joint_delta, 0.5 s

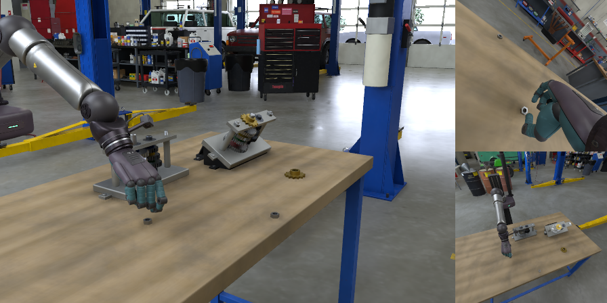R joints 1 69 -4 46 2 28 4, 822 -24 887, 1 0 -100, 99 -11 1, 14, tips 17 26 106, 17 68 107, 6 44 75, -10 41 66, -22 39 60. Torso joints 700. Base. Camera 1447 -638 1256, -54 80 -27, 83 56 0

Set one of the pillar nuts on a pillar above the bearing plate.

R502530504491500479495493t500505500i500496500m500500500r500500499l500500500 B500500500
